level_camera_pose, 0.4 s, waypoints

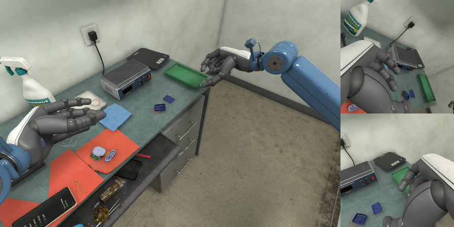R 133 449 636, -72 70 -3, -10 -6 99, 40, tips 22 21 175, 22 103 161, 9 61 105, -14 57 94, -30 55 85. L -215 365 359, 74 27 62, 67 -25 -70, 50, tips 21 -27 176, 30 -117 178, 6 -79 178, -18 -91 172, -39 -94 156. Camera 611, 0 72 69, 100 0 0
R533612409428570497490494599040t500500500i500500500m500500500r500500500l500500500 L446591340574527562567475430050t500500500i500500500m500500500r500500500l500500500

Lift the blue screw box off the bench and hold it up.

R510622406444583494486498599030t501510484i501499497 L449596358586503550550478416051i500500499r500500501
